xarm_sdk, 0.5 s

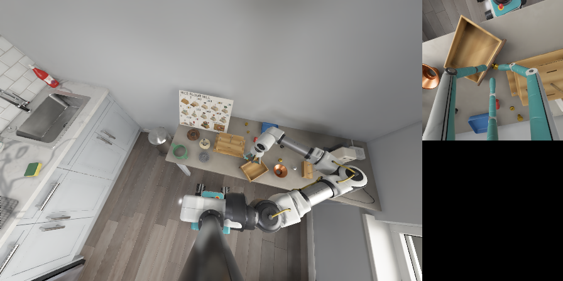R 365 -247 105, 0 1 -100, 80 60 0, 32, tips 0 -22 200, 19 11 200, -19 11 200. Base. Camera 38 -4 1081, 41 5 -91, 11 -99 -1
arm.set_servo_cartesian([364.6, -246.8, 105.0, 179.8, -0.4, 126.8])
arm.set_gripper_position(155)
arm.move_thumb(0.0, -22.2, 199.9)
arm.move_index(19.4, 11.1, 199.6)
arm.move_middle(-19.4, 11.2, 199.6)
base.move(0.0, 0.0, 0.0)

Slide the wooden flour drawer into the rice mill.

arm.set_servo_cartesian([363.0, -251.6, 91.8, 179.9, -0.2, 127.2])
arm.set_gripper_position(156)
arm.move_thumb(0.0, -22.5, 199.9)
arm.move_index(18.9, 11.4, 199.7)
arm.move_middle(-19.0, 11.2, 199.7)
base.move(-0.1, 0.0, 0.0)
